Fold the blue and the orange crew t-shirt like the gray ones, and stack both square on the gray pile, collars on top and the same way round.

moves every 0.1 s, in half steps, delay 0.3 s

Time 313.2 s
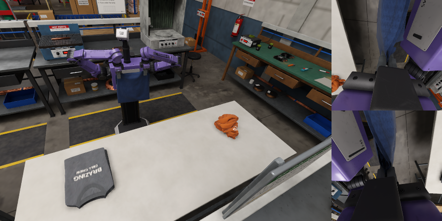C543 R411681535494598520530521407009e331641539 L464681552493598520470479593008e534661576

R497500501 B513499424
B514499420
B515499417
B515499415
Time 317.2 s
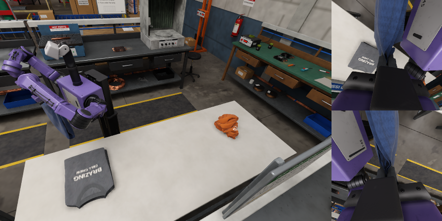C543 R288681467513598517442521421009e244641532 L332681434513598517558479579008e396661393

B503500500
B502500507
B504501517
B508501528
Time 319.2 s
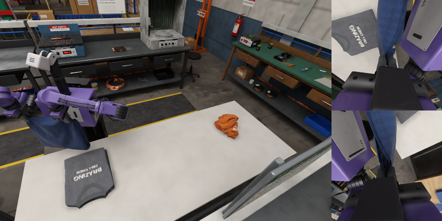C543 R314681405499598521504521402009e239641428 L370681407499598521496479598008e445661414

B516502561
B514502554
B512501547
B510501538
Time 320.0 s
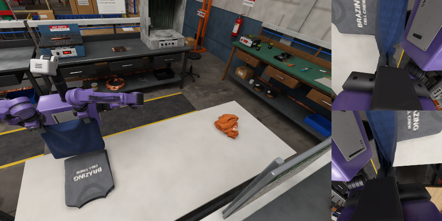C543 R344681387492598519538521410009e266641383 L395681409492598519462479590008e463661442

hold
hold
hold
B500500500
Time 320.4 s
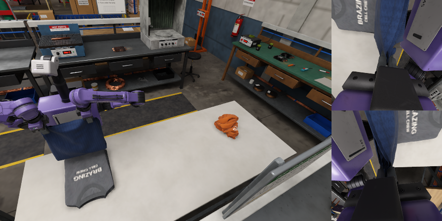C543 R347681386491598519541521411009e269641379 L398681409491598519459479589008e464661445

hold
hold
hold
hold
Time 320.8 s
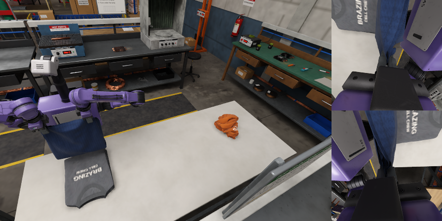C543 R347681386491598519541521411009e269641379 L398681410491598519458479588008e464661445

hold
hold
hold
hold
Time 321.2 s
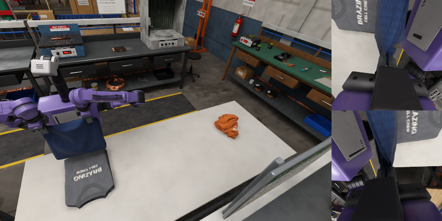C543 R347681386491598519541521411009e269641379 L397681410491598519458479588008e464661445

hold
hold
hold
hold
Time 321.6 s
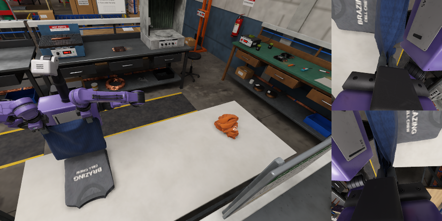C543 R347681386491598519541521411009e269641379 L397681410491598519458479589008e464661445

hold
hold
hold
hold
R498500503 L497500505
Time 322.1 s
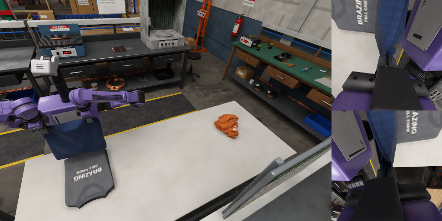C543 R347681386491598519541521411009e269641379 L397681410491598519458479588008e464661445

R498502508e498508492 L494502513
R494506513502500501500e497512486 L491506523502500501500
R492508516e496514484 L487508529
R492510516503500502500 L485510533503500502500
R492512516503500502500 L485512533
R492514516 L486514531503500502500
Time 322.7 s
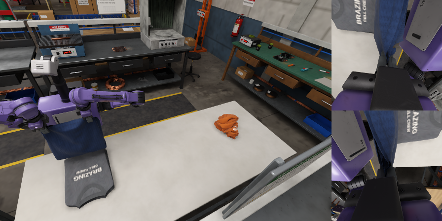C543 R346682388491598519541521411009e268642377 L396682412491598519459479588008e465662445

R492516516503500502500 L488516528503500502500
R494518513503498502500 L490518524
R495518511 L490520520504500500500
R498520508504500500500 L493522515504500500500
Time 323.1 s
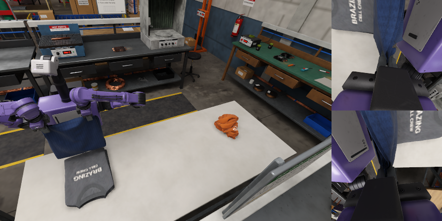C543 R345684390490597521541523412009e268643376 L394684416490597521459477588008e466663445

R497522505504500500500 L495522509
R499522502 L497522505503500502500
R499524502 L498524503
R499526502 L499526502
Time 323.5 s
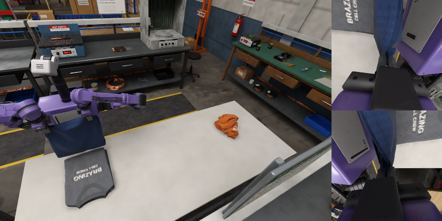C543 R345687392490597522541525412009e267644376 L393687419490597523459475588008e467665444

R500530500 L500530500
R500528500 L500526500
R501524498 L501524498
R502518492502500501500 L504518493
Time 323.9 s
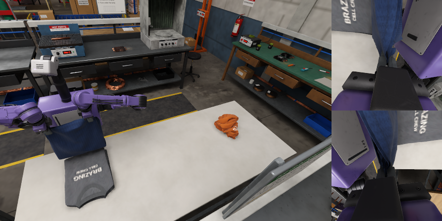C543 R344690392489597523541526412009e267645374 L393690420489597524459474588008e468668444

R506516487503500502500 L508518484502500501500
R510520476505500503500 L512520472505500503500
R516524465507500504500 L518524462508500502500
R519528460510500503500 L521528454510500503500
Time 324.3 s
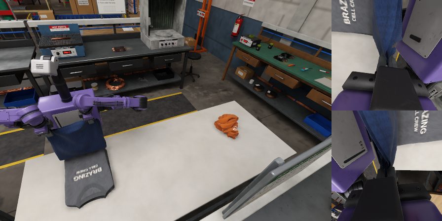C543 R345694391489596524541526412009e267647373 L393694419489596524460474588008e469670444

R520530456510498503500 L523530451510500503500
R519532458510500503500 L522532452510500503500
R519534458510498503500 L522532452510500503500
R518534459509500505500 L521534454510500503500
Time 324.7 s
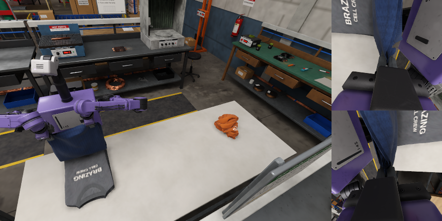C543 R347698386487595528540530414009e270648371 L396698414487595528460470586008e469671443

R518534459509500505500 L522534452509500505500
R519534460509500505500 L521536454509500505500
R519536460510500503500 L523536455509498505500
R518538462508500502500 L522538457508498502500
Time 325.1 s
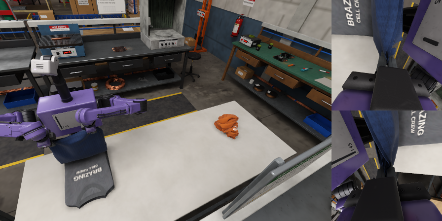C543 R350704379485593533539536415009e275651366 L399704405485593533461463585008e468674441

R516538463508500502500 L520538456508500502500
R516540463508500502500 L520538456508500502500
R516540463508500502500 L520538456507500504500
R517540464507500504500 L520540456507500504500
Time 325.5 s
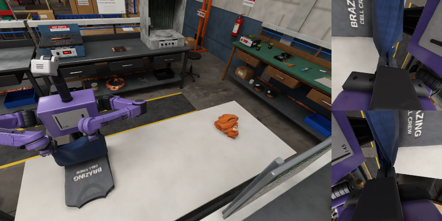C543 R353708374483591537538541417009e278653363 L402709399483591537461459583008e468675439

R517540464507500504500 L522542457507500504500
R517540464509500505500 L520542459508500502500
R517542464510500503500 L520542459508500502500
R516542463508500502500e532534478 L519542458508500502500
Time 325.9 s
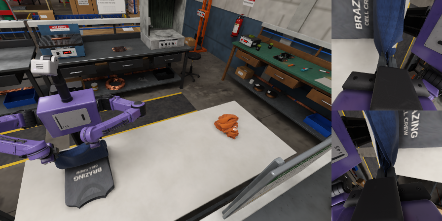C543 R356715367481589541537545419009e284656359 L406715392481589541463455581008e467677435

R516544463508498502500 L519542458507500504500
R516542463506500501500 L518542459507500504500
R518542462507500504500 L518542459507500504500
R518542462505500503500 L519544460
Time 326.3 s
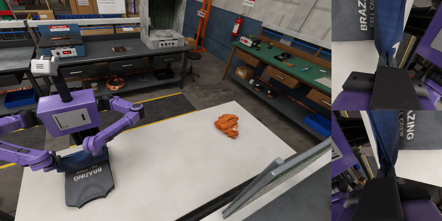C543 R358721362479587545537549421009e288659357 L408721386479587545463451579008e465679432

R518544462507500504500 L519544460506500501500
R518546462 L518544462506500501500
R517546461506500501500 L517544461508500502500
R517546461506500501500 L517546461
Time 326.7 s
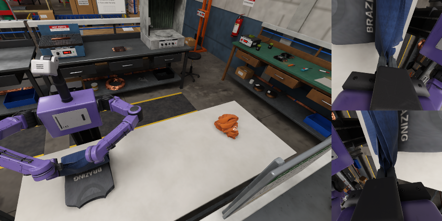C543 R361727357478585548536553423009e293664354 L411728380478585548465447577008e463681428

R517546461508500502500 L518546462505500503500
R518546462 L517548464505500503500
R517548464505500503500 L517548464505500503500
R516548465505500503500 L516548465505500503500
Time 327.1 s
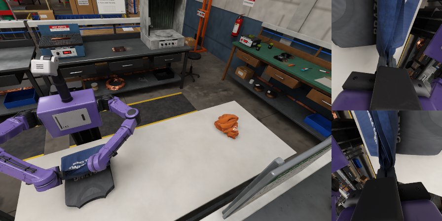C543 R364734351477583550535556425009e299669352 L414735374477583551465444575008e459683424

R516550465507500504500e545550495 L516548465505500503500
R515550467508500502500 L515548467508500502500
R515550467508500502500 L515548467508500502500
R514550469 L514550469508500502500
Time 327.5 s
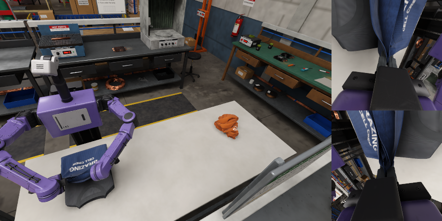C543 R366742345475581553534559426009e306675351 L417742368475581553466441574008e455686419

R513550471505500503500 L513550471505500503500
R511544474505500503500 L511544474505500503500
R510536480 L508536479
R507524488 L506522487
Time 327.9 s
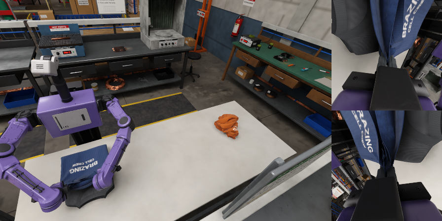C543 R369750339474578557533562429009e315684351 L419751363474578557467437571008e448691412

hold
L501504498
hold
hold
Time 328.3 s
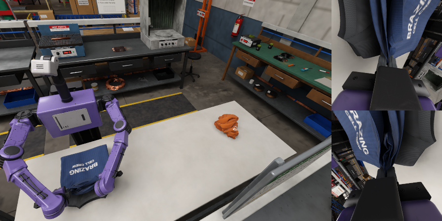C543 R370755337473577558532564430009e319689352 L420755360473577558468436570008e444694410

hold
R500500500502500501500
hold
hold
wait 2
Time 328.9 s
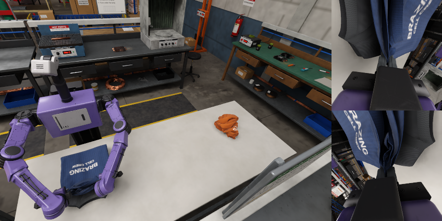C543 R370755336473577558532564430009e320689352 L420755360473577558468436570008e444694409

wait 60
R501504498 L501504498
R501510494 L503512495
R503520490 L506522490
R506530487 L507528485
R508534484 L507534485
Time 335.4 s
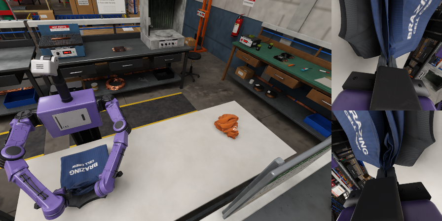C543 R370755336473577558532564430009e320690352 L420755360473577558468436570008e444694409

R508536484 L507536485
R506532487 L506532487
R503526490 L506526490
R502516492 L504516493
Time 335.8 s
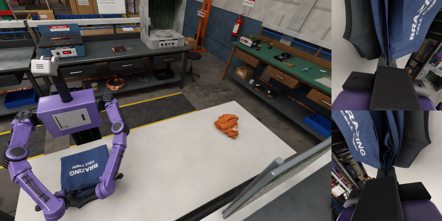C543 R371760334473576559532564431009e325695354 L421760358473577558468436570008e439698407

hold
hold
hold
hold
